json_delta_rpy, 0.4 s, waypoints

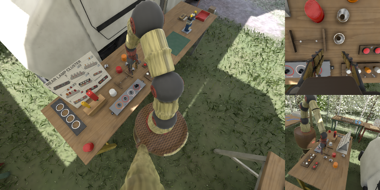R 557 -146 87, -1 1 -100, 24 -97 -1, 68. Base. Camera 24 154 895, 31 -24 -92, -60 -80 0

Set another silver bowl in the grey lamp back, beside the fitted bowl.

{"arm": {"position": {"x": 60.7, "y": -31.2, "z": -15.0}, "rotation": {"roll": -0.4, "pitch": -0.2, "yaw": 0.0}}, "base": {"forward": 0.1, "left": -0.5, "turn_left": 0.0}}
